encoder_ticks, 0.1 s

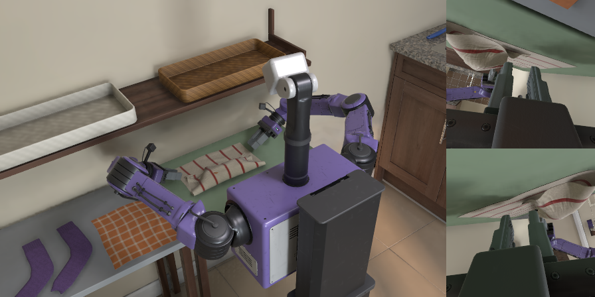R joints 96 51 59 68 9 -76 109, 594 -236 41, 5 84 -55, -98 14 13, 22. L joints 110 24 28 71 44 -63 91, 608 104 40, 3 -84 -55, 98 13 -13, 22. Torso joints 618. Base. Camera -652 604 1135, 70 -40 -59, -53 -85 -6
3138,2623,2718,2819,2145,1184,3287,22,3302,2325,2372,2850,2543,1327,3088,22,618,0,0,2048

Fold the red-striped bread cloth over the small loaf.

3191,2652,2677,2865,2050,1391,3286,22,3370,2349,2331,2937,2531,1554,3016,22,618,0,0,2048
